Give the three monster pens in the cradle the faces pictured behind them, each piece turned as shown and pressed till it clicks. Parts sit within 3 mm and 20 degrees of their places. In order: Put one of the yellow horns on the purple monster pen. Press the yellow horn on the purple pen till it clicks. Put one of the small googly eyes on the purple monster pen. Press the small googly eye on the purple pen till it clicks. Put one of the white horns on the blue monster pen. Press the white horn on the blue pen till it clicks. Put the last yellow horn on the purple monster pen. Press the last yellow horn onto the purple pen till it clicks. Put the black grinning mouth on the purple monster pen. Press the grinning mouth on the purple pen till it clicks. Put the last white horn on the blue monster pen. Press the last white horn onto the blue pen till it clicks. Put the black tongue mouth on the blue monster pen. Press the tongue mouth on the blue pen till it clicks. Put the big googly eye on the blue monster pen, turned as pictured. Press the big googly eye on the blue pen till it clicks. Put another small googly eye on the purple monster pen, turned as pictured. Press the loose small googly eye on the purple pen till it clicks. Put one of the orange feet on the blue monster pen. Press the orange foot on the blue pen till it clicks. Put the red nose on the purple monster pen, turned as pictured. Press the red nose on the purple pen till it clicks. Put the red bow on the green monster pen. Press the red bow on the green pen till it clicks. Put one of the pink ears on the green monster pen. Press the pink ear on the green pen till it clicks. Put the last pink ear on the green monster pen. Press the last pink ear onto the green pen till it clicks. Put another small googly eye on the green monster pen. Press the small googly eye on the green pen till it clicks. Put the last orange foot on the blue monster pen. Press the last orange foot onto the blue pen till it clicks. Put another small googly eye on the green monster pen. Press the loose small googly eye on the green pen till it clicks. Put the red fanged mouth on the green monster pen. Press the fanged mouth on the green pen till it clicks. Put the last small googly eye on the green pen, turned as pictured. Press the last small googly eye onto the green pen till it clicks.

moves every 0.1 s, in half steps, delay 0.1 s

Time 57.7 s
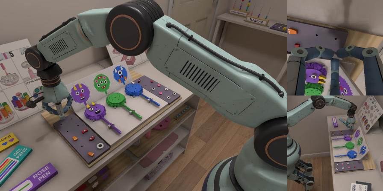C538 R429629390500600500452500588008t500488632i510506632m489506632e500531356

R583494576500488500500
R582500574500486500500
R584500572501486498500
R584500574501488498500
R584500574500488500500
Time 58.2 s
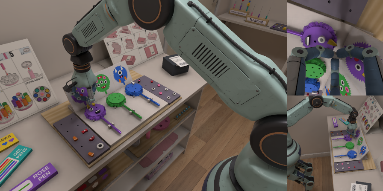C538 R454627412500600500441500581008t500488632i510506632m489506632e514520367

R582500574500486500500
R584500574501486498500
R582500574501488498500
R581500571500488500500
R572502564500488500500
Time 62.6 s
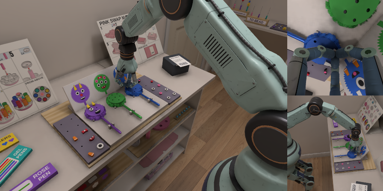C538 R488632442500600500427500568001t500492633i508504633m493504633e528522382

Rt500502498i497498498m503498498
R502500501t500506496i492495494m508495494
R503500499t500514489i483490484m517490484
Rt500520483i476486474m524486474
R501500498t500520483i475486473m523486474
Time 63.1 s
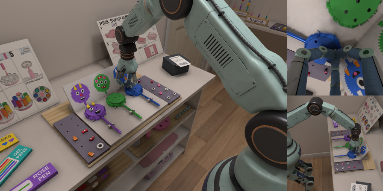C538 R489632442500600500427500568000t500494632i506503632m495504632e528522382

Ri476487475m523486475
hold
R500504500
R502508501t500517485i478487477m522486477
R500512500t500513489i482491483m517490483
R500516500t500517484i477487475m522486475
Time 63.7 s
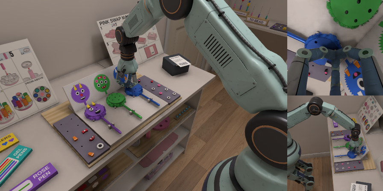C538 R489633442500600500427500568000t500495632i506503632m495504632e528522382

R500520500500500500500t500518484
R500524500m523486476
R502526501
hold
R500526500
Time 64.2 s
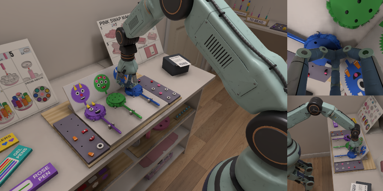C538 R489633442500600501427499568000t500494631i506503632m495504631e528522382

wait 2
R502502501498504499500t500516487i479488479m520487479
R503482505498510499500t500503495i491495491m508495491
R511474520500520500500t500489500i507505499m492504499
R521474534500530500500t500484502i513508501m486508501
R527488542500536500500t500486503
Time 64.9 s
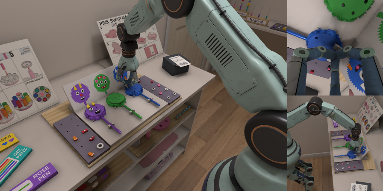C538 R491629446500600500437500578009t500486632i510506631m490506630e530521383

R528498546500536500500t500492501
R526502546500536500500m496502501
R526502546501536498500
R528506546501536498500
R526512544500536500500
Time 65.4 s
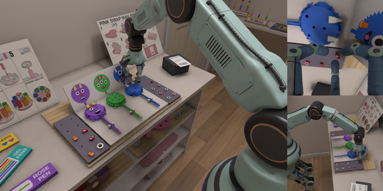C538 R498629457500600500463500593028t500478633i519511633m481511633e533526388

R524524539500536500500
R519534533500536500500
R512536521502528501500
R507534513503520499500i499503500
R500528506497514497500
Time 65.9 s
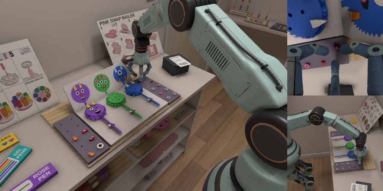C538 R503635464499600501492499600028t500478633i519509633m481511633e536533394

R497510501i500502500
R501498498501500498500i500501500
hold
hold
R500514500500498500500t500505500i496497500m504497500
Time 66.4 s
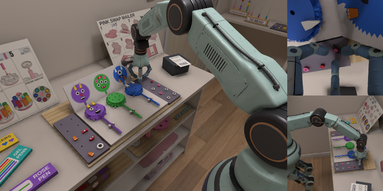C538 R503637465500600500496500600028t500478633i519511633m481511633e535536395

R503524499500496500500
R503524499500496500500t500505500i495497500m504497500
R500514500t500504500i495497500m505498500
R500506500t500504500i495498500m505498500
Rt500504500i495497500m505498500
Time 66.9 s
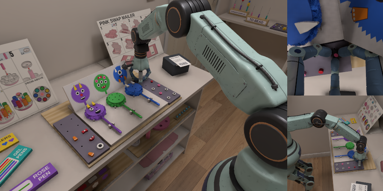C538 R503642465500600500494500600014t500485633i513507633m487508633e535539395

Rt500504500i495497500m505497500
Rt500500499i499499499m501499499
R500502500t500501498i496498496m503498497
Rt500504497i493496494m506497495
Rt500505497i492496494m507496495
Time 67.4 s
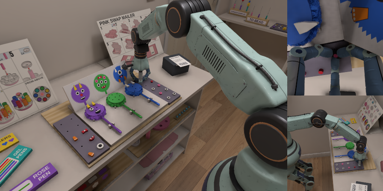C538 R503642465500600500494500600010t500486632i511506633m489506633e535539395

Rt500504498i494497496m506497496
R500498500t500502499i495497497m505498497
R500490500
R500476500
R499460497500504500500t500502498
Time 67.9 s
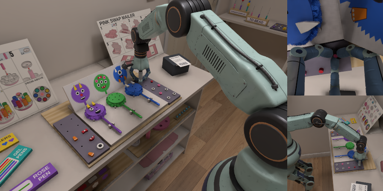C538 R503641465500600500494500600010t500486632i511506632m489506632e535538395

R499446491500510500500
R494446467500520500500
R489452440500528500500
R487472421498530499500
R485490414498530499500
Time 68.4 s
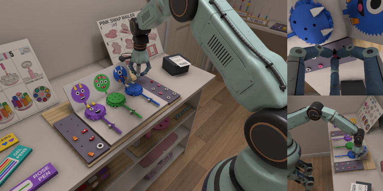C538 R501628454500600500513500599010t500486632i511506632m489506632e535522387

R486502422498528499500
R489506440500522500500
R495512463500514500500
R498514479498508499500
R499510491498506499500
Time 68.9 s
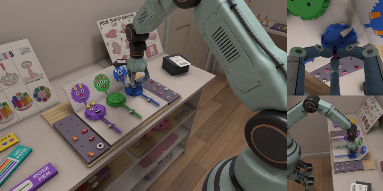C538 R499629440500600500530500595010t500486632i511506632m489506632e534515380

R499504497500502500500
Rm506499497
hold
R499500502
R499508502500496500500
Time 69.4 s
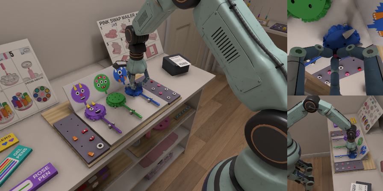C538 R498630439500600500531500595010t500486632i511506632m489506632e533515380

R499514502500492500500
R501514503
R504512501
R503512499
R500510500
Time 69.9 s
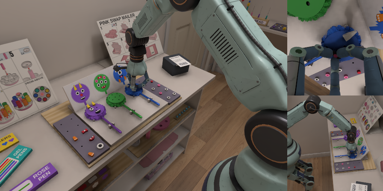C538 R499633439500600500528500596010t500486632i511506633m489506632e533516381

hold
Rt500502499m506500496
hold
hold
Rt500501499i497498498m503500498
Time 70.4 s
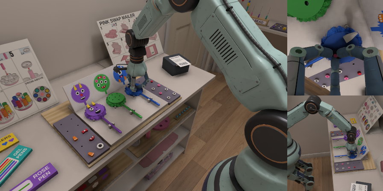C538 R499634439500600500528500596010t500486632i511506633m490506632e533517381

Rt500500499i499500500m500499500
Rt500498500i502501500m498501500
Rt500496500i503502500m496502500
Rm497502500
Rt500499500i503502500m497502500
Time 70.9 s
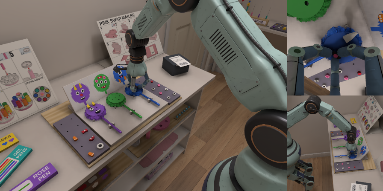C538 R499634439500600500528500596016t500483632i514507633m486507632e533517381

hold
Rt500500501i501501500
R500496500
R500488500
R501486498
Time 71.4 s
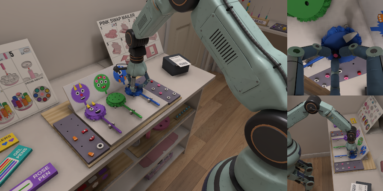C538 R499634439500600500528500596019t500482633i516509633m485508632e533517381

R501492498
R500498500
hold
hold
Rt500505500i495498500m504498501
R499500502
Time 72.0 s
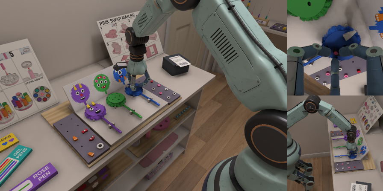C538 R499632439500600500528500596018t500483633i515508633m485508632e533516381

Rt500505500i495497500m504498500
Rt500505500i495497500m505497500
Rt500505500i495497500m505497500
Rt500505500i495497500m505497500
Rt500505500i495497500m505497500
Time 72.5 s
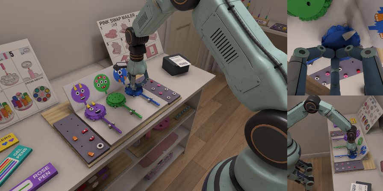C538 R499632440500600500528500596001t500492633i507504633m492504633e533516381

Rt500502499i497498498m503498498
Rt500504497i494496495m506496495
Rt500503497i495497496m505497496
R499502502
hold
R499500502
hold
R500504500
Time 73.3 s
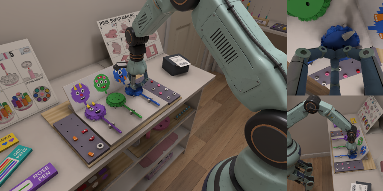C538 R498632440500600500528500596000t500493633i506504633m493503633e533516381

R500508500
R500512500
R500518500t500503499
R501522498t500506497i492496495m509496495
R501526498t500513492i483491486m518491486
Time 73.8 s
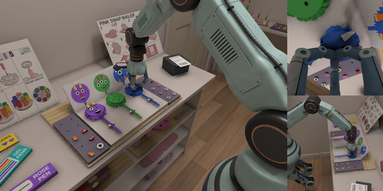C538 R498633440500600501528499596000t500493632i506503632m493503632e533517381

R501526498t500519486i476487476m525487476
R501526498t500518485i475486475m525487475
Rm524487476
Ri477486476
hold
R499510496498498499500t500514488i480488480m521488480
R498484493498494499500t500501496i494496492m507496492
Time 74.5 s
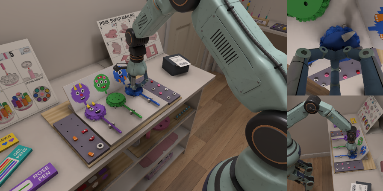C538 R498633440500600501528499596000t500495631i505504631m494503631e533517381

R490470472498484499500t500485502i511506500m490506500
R476472436500472500500t500479503i518510502m483510502
R467486412500466500500t500482504
R464494405498464499500
R464498405498462499500t500497499m496503500
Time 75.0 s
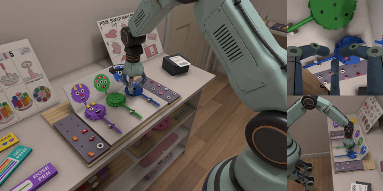C538 R493628426500600501506499600032t500475633i520512633m479511633e531508371

R464500405500462500500t500499499
R465500403499462502500
R465500403497462501500
R465500403498464499500
R464500405498464499500
